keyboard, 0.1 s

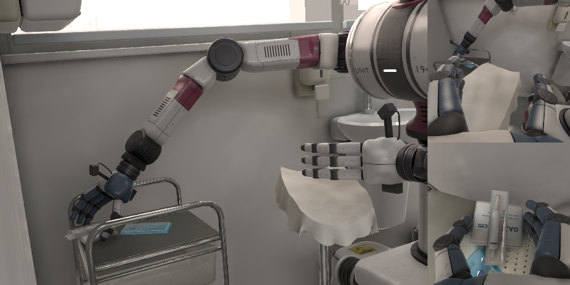R -331 376 1040, -56 73 -39, -68 -14 72, 95, tips 0 -58 145, 23 54 147, 0 54 147, -23 55 146. L 225 193 819, -50 7 86, 87 6 50, 126, tips 0 76 145, 23 -74 147, 0 -74 147, -23 -74 147. Camera 1092, -1 18 98, 100 8 0

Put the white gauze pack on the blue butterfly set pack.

R> r5 x2 thumb 0 4 0 index 0 -3 0 middle 0 -3 0 ring 0 -1 0
